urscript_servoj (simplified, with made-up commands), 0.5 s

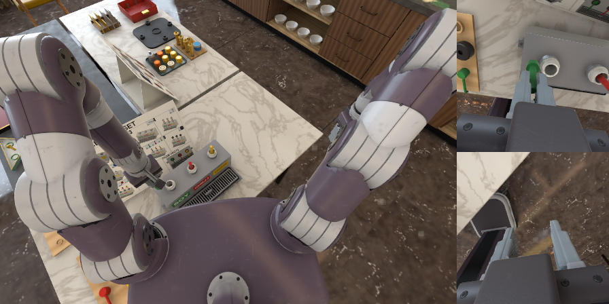R joints 45 38 -7 117 0 32 -45, 331 -457 1069, -1 0 -100, 1 -100 0, 48. L joints 6 24 20 138 4 -1 23, 287 211 1004, 0 0 -100, 54 -84 0, 11. Torso joints 838. Base. Camera 5 -11 1695, 46 -7 -89, -15 -99 0
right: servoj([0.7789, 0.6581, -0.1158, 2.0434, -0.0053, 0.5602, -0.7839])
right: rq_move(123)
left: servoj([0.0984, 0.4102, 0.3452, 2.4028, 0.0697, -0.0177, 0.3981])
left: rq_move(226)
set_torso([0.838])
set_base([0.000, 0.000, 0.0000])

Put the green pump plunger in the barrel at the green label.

right: servoj([0.7792, 0.6485, -0.1066, 2.0395, -0.0039, 0.5652, -0.7855])
left: servoj([-0.0603, 0.4139, 0.3210, 2.3758, -0.0437, 0.0327, 0.6697])
left: rq_move(233)
set_torso([0.837])
set_base([0.000, 0.000, -0.0001])
